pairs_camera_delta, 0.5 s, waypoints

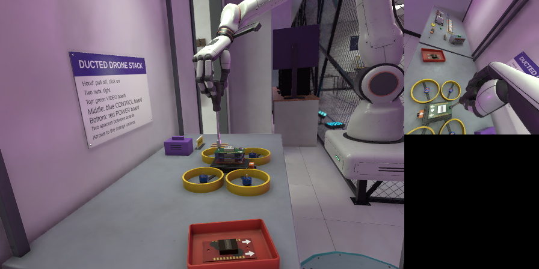R 49 -152 826, 6 97 22, -74 19 -64, 24, tips 22 44 176, 34 88 178, 9 89 178, -15 61 80, -31 59 73. Base. Camera 1215, -8 -97 -25

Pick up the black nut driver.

position x=+1 y=+7 z=+2 grip=-15 thumb thumb_x=+1 thumb_y=+16 thumb_z=-5 index index_x=-2 index_y=-9 index_z=-3 middle middle_x=-1 middle_y=-9 middle_z=-3 ring ring_x=+0 ring_y=+0 ring_z=+0 little little_x=+1 little_y=-1 little_z=+1 | base forward=+0 left=+0 turn_left=+0.0
